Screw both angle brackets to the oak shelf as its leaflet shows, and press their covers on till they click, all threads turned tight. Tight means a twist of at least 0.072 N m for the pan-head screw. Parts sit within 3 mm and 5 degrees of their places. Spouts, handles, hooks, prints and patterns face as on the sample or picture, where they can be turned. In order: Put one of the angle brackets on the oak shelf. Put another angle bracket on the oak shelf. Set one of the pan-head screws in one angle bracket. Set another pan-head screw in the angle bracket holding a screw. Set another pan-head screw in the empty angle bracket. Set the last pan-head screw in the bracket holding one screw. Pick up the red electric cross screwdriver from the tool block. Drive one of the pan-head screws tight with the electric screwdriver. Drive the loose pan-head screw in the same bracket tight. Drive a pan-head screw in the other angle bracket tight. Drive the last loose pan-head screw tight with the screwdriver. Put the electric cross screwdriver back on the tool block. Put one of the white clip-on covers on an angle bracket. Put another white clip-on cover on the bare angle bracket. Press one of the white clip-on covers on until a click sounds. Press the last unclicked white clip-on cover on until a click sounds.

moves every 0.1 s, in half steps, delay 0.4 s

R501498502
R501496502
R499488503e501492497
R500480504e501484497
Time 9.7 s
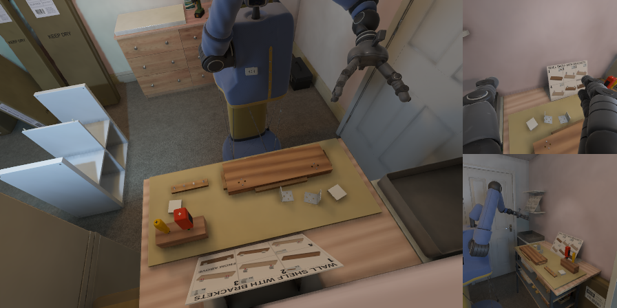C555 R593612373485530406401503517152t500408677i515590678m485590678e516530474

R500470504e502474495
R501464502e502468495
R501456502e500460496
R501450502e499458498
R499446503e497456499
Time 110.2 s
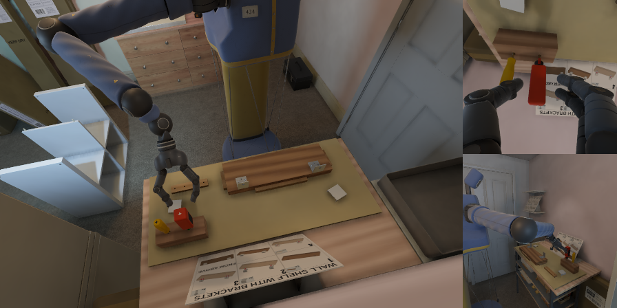C555 R442676323515571431598500522063t500456677i515542678m485542678e341587445

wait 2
R501500497
R501504491500502500500t500505500i500496500m500496500
R504508483502504499500t500504499i500497500m500497500e510500481
R506512476t500514497i500490498m500490498e512498476
R507516469500502500500t500504499i500497499m500498499e518502474
R507518469500502500500t500510498i500491499m500492499
R507516469t500495501i500503501m500502501
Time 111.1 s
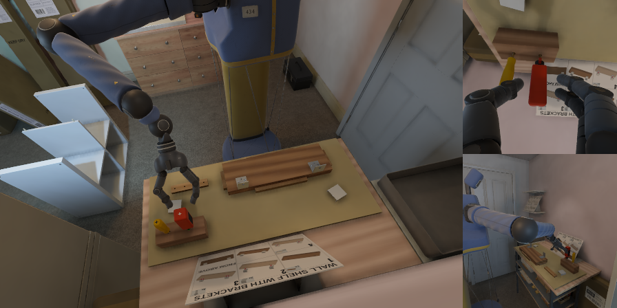C555 R442678321515571432598499520058t500459677i515540678m485540678e342588442

R508514471i500503501
R508512476m500504501
R507510480t500497501
R505506485
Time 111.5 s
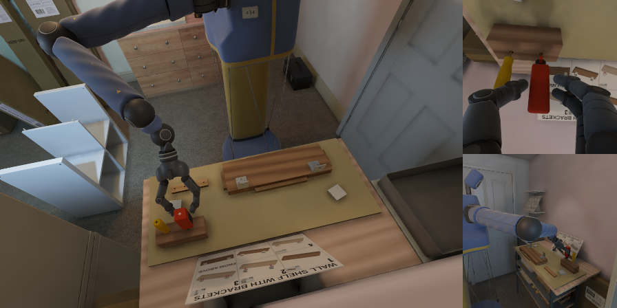C555 R443682314514572432598499519043t500468675i515533677m485534677e346588437

R503502492
R503500497
hold
hold
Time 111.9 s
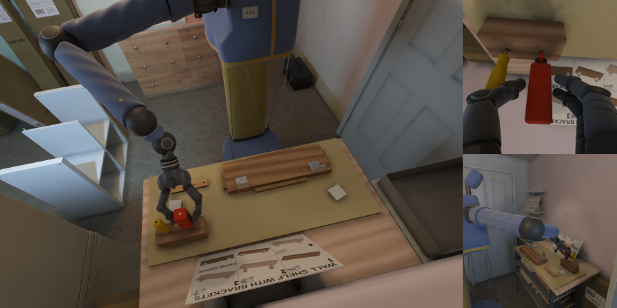C555 R444685309514572432598499519053t500461677i515537678m485537678e348589433

Rt500504500i500496500m500496500
Rt500512500i500488500m500488500
Rt500507498i500495499m500495499
Rt500502500i500498500m500498500
Rt500506499i500496499m500496499
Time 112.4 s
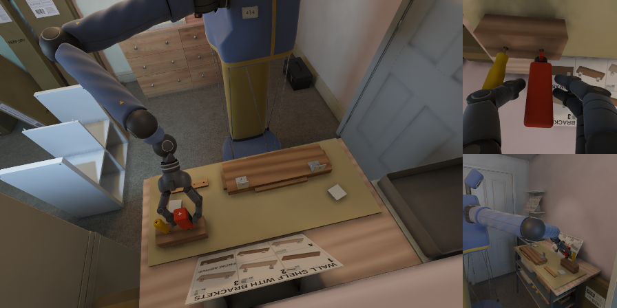C555 R444686308514572432598499519054t500461677i515537678m485537678e349589432

Rt500517495i500487497m500487497
Rt500527490i500479494m500479494
Rt500528489i500477493m500477493
Rt500528489
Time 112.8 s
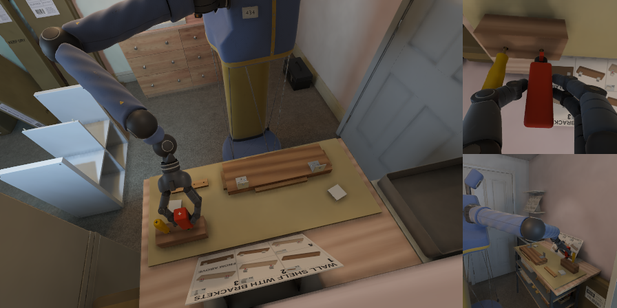C555 R444686308514572432598499519041t500468676i515531678m485531678e349589432

hold
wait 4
R501494504
hold
hold
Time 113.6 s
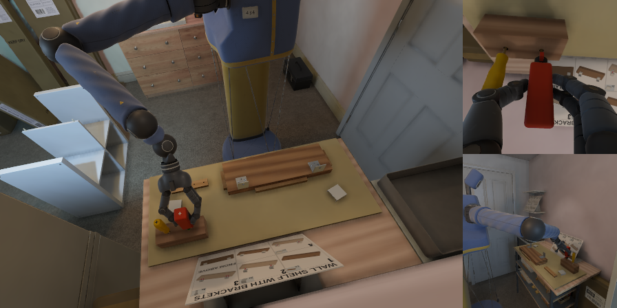C555 R444686308514572432598499519036t500471676i515529678m485529677e349589432

R503488503
R503478503
R501464504
R501452504
